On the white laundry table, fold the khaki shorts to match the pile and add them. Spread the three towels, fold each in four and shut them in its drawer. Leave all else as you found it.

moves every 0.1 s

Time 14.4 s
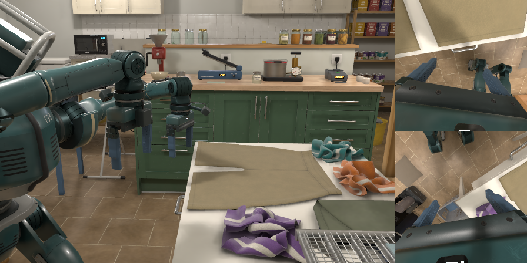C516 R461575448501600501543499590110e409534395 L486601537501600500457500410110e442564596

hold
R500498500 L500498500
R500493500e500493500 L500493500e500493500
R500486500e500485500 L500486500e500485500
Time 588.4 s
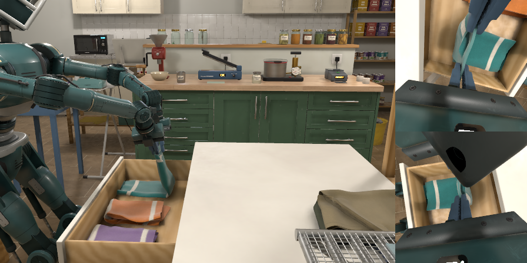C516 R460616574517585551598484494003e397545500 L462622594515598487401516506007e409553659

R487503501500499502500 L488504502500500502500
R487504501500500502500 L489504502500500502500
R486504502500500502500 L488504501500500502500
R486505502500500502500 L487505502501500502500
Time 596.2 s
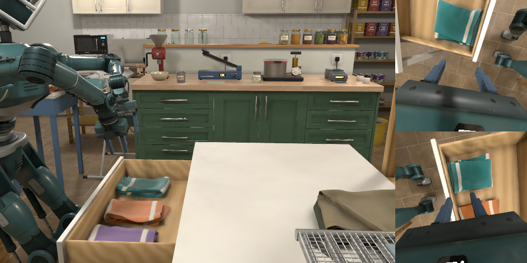C516 R426614571515595528599486494045e393525495 L427608617520597487402521505075e394544695

R491500491490501498500 L490492522500500496508
R491500492490502498500 L489492523501499496500
R491500492490502499500 L489492523501499496508
R491501492490502499500 L489493523501500496500
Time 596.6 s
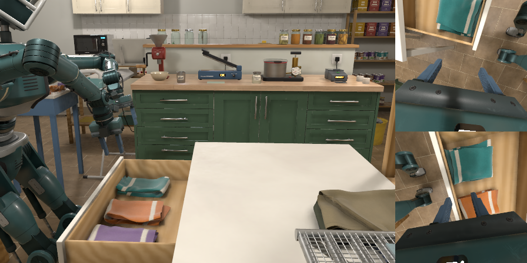C516 R422614567518598513598483494046e394521499 L422604627526596488404527505091e385542705

R490501492490501498504e504500509 L489494523501500496508
R490500492489501498500e504501507 L488494523501500496500
R491500493490502499500 L488495521501500496500
R495500496494501499500 L492498513
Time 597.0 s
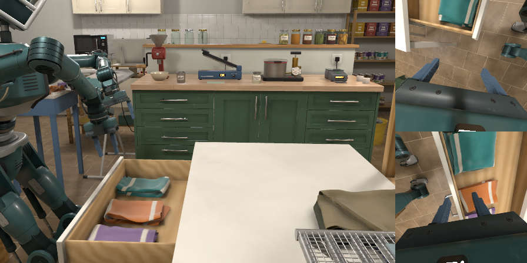C516 R418614563520598497598480495050e396520503 L417602637533594489406534505099e374541714

hold
R500501499
hold
L500500500
hold
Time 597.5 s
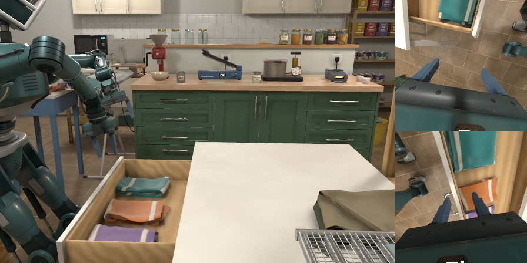C516 R417614563521598495598479495050e396519504 L416602638533594489406534505099e372541714

hold
R496501500500501499490 L500500500500500499500
R493502500500501497480
R492502500499500496500
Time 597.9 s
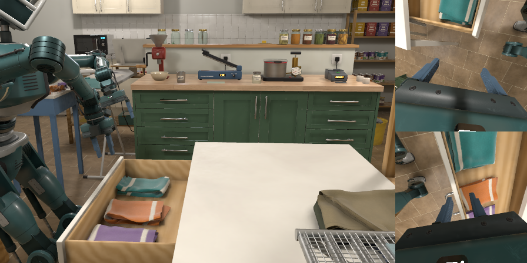C516 R415615563524597495597476494035e396520504 L416602638534594489406534505099e372542714

R492502500499500496480
R492502500500500496500
R492502500500500497489
R492502500499500497500
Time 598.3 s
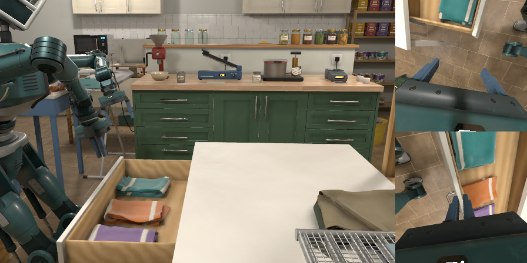C516 R412615563528596494596472494011e397520505 L416602638534594489406534505099e372542714

R493502500499500496489
R492502500499500496500
R493502499499500497500
R496501500
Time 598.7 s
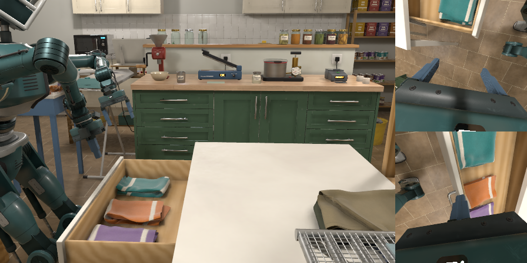C516 R409616563533594493594466495000e397521507 L416602638534594489406534505099e372542714

hold
hold
hold
R494510500500500496500
R488519500501499493500
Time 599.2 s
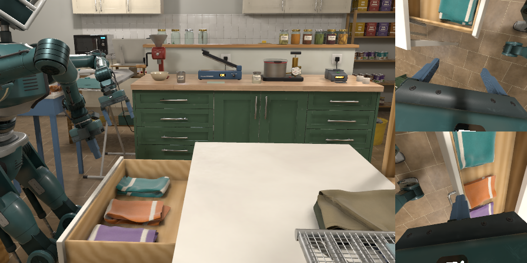C516 R408618563536593493593464495000e398522508 L416602638534594489406534505099e372542714

R487522500501499492500
R490520500501499491500e506533501
R493520500501499491500
R496520500501500492500
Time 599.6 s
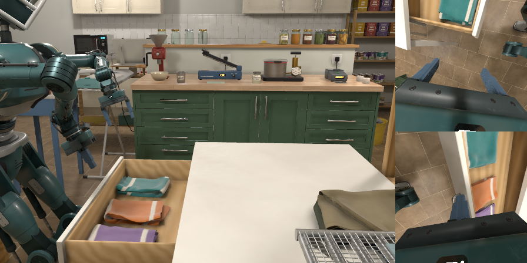C516 R403627563548588495588452496000e401536510 L416602638534594489406534505099e372541714

R500521500501500492500
R502521500501499491500
R503521500501499491500
R503520500500499492500
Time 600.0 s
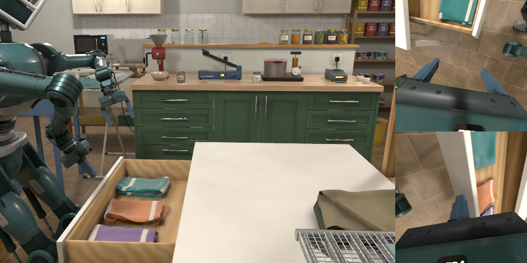C516 R404637563559581496581441495000e402548513 L416602638534594489406534505099e372541714

R504517500500500492500e500520511
R505514499500500492500e502512514
R505510499e502504512
R504508500e501502506
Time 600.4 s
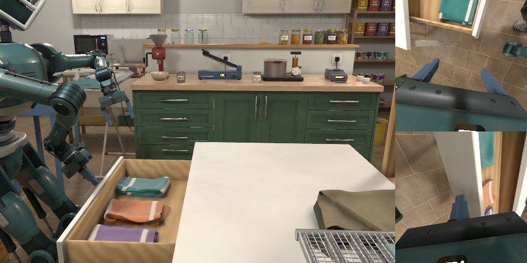C516 R406643563567574496574433496000e402553518 L416602638534593489406535505099e372541714

R505506500500500500500e500501502 L500500500
R505504499e500500500
R504501499
hold
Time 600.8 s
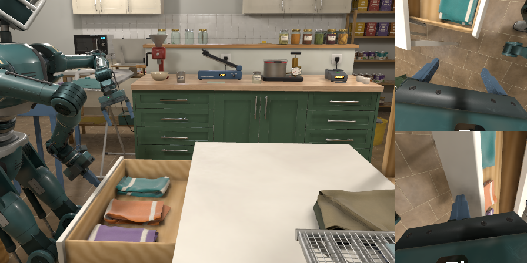C516 R408645562567574496574433496000e402554519 L416602638534594489406534505099e372542714

hold
hold
R504500500
R508500500
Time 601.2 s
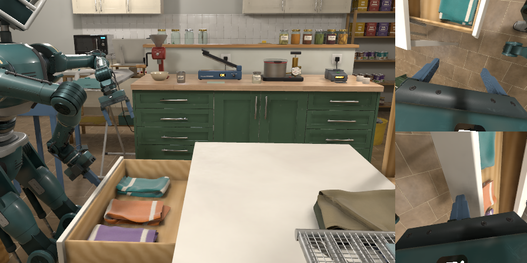C516 R409645562567574496574433496000e402553519 L416602638534594489406534505099e372542714

R511500499
R513500499
R515500500
R519500500e499497493
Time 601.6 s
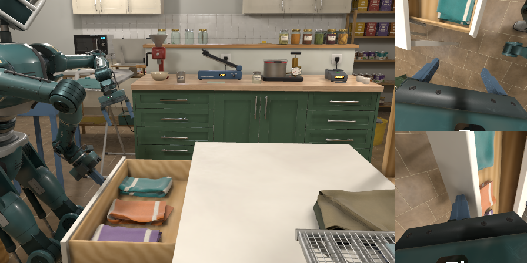C516 R414645562566575496575433496000e402551517 L416602638534593489406535505099e372542714

R522500500e496503486
R524500500e495505483
R526500499e495505486
R528500499e497501490
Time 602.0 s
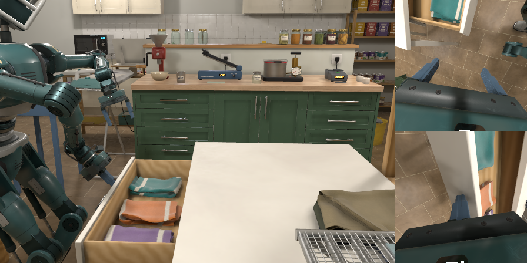C516 R424645561566575496575433496000e400553511 L416602638534594489406534505099e372542714

R529500499e496503490
R530500499e497503493
R531500499e499500497
R533500499e501497501
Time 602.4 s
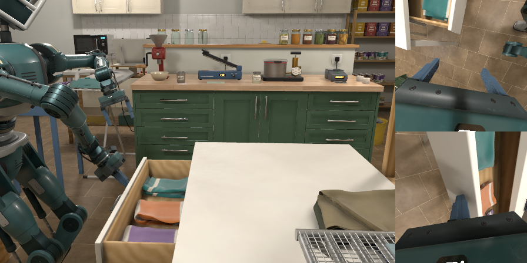C516 R438645561566575496575434496000e399553508 L416602638534594489406534505099e372541714

R533500499e502496504
R533500499e500502501
R532500499e498507498
R532500499
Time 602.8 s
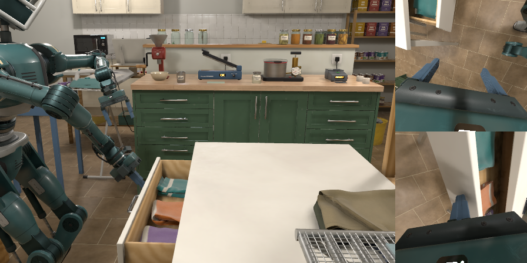C516 R453645560566575496575434496000e399554509 L416602638534593489406535505099e372541714

R531500498
R530500499
R529499499
R527499499
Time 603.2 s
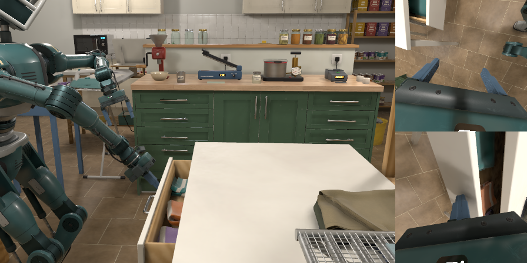C516 R466645559566575496575434496000e400555513 L416602638534593489406535505099e372541714

R525499499
R524499499
R521500499
R518500499
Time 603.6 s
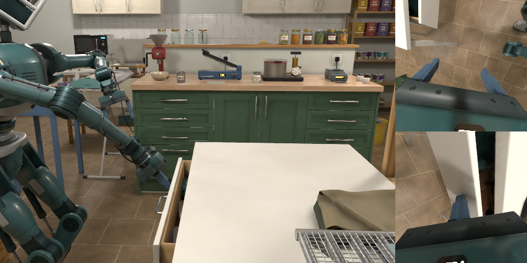C516 R476645559566575496575434496000e401556517 L416602638534593489406535505099e372541714

R516500500
R515500500
R513500500
R512500500e499506505
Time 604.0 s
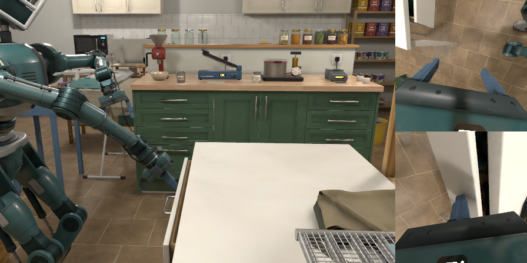C516 R481645558566575496575433496000e402558521 L416602638534594489406535505099e372541714

R511500500e499507504
R511500500
R510500500
R508500500
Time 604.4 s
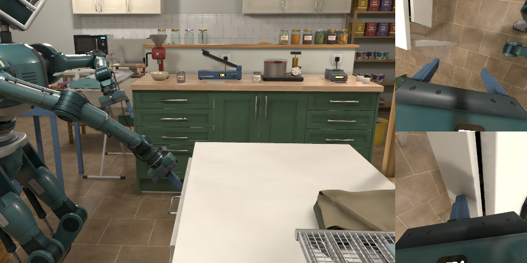C516 R486645558566575496575433496000e401560523 L416602638534593489406535505099e372542714

hold
hold
hold
R503500501
R505500500
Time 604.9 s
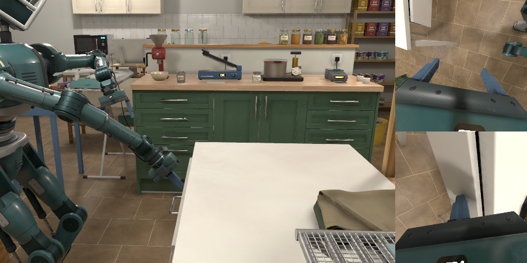C516 R487645558567575496574433496000e401560524 L416602638534593489406535505099e372542714

R505500500
R505500500
R505500500
R505500500
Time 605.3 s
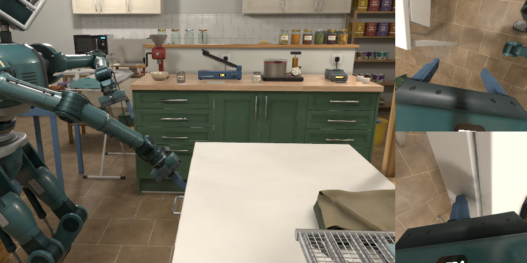C516 R489645558567575496574433496000e401561526 L416602638534594489406534505099e372542714

hold
R502500501
hold
hold
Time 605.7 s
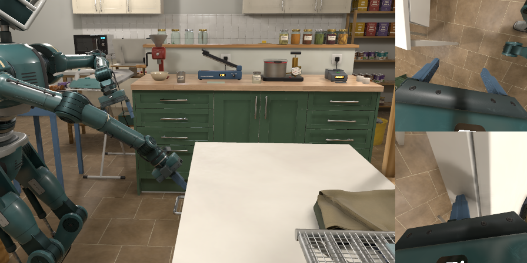C516 R490645558567575496574433496000e401562526 L416602638534594489406534505099e372542714

R502500501
R503500500
R504500500
R504500500
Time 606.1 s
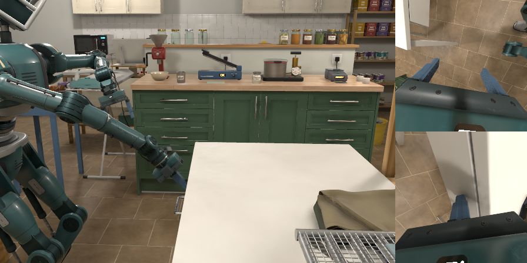C516 R491645558567575496574433496000e401562527 L416602638534594489406534505099e372542714

hold
hold
R493499501
R485498501
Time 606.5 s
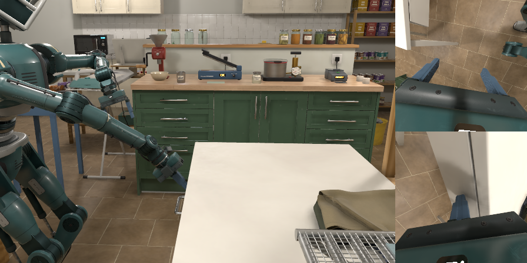C516 R490645558567574496574433496000e401562526 L416602638534594489406534505099e372542714

R480498500
R480497500
R480496500
R480495501
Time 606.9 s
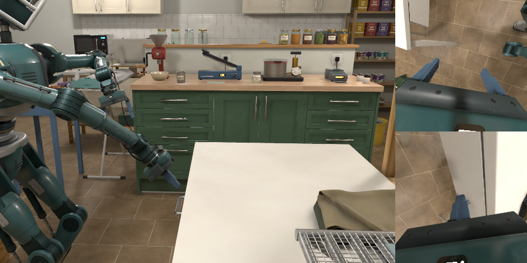C516 R481643558567574496574433496000e401557519 L416602638534594489406534505099e372542714

R480494501
R480494501500500500511
R479493500500500502500
R479491499500500504520e500485490
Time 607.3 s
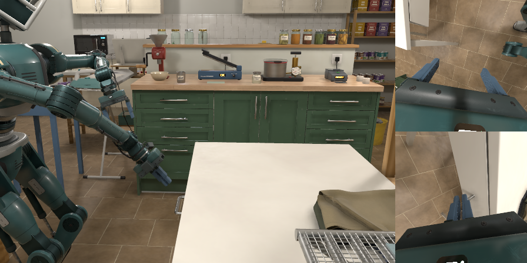C516 R472640559566575496575434496011e401554512 L416602638534594489406534505099e372542714

R479489499500500504500
R478488499500500504513
R478487497500500505500
R478485497500500505513
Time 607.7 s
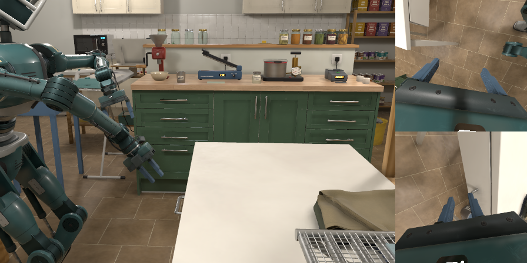C516 R462635558561579497579439496033e400547507 L416602638534594489406534505099e372542714

R479484497500500504500
R479483497500500504514
R479484496500500505500
R480485496500500504513
